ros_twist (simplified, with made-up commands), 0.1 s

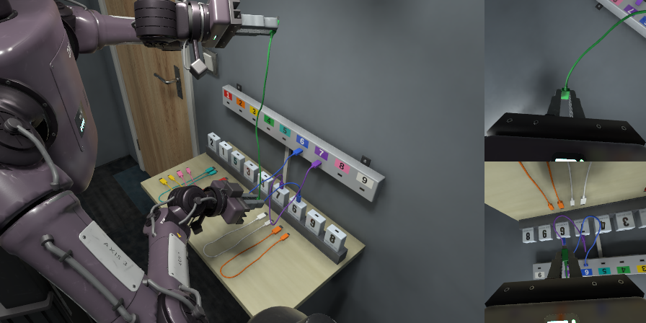R 472 -8 165, 85 25 -47, -28 96 2, 11. L 497 39 584, 99 4 -14, -13 76 -64, 15. Base. Camera 280 -587 796, 20 75 -63, 97 -26 0

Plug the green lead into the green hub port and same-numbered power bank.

right_twist: {linear: {x: -0.011, y: 0.042, z: 0.065}, angular: {x: -0.13, y: 0.22, z: 0.09}}
right_gripper: {position: 0.000}
left_twist: {linear: {x: 0.051, y: 0.038, z: 0.001}, angular: {x: 0.18, y: -0.03, z: -0.17}}
left_gripper: {position: 0.000}
cmd_vel: {linear: {x: 0.000, y: 0.000}, angular: {z: 0.00}}
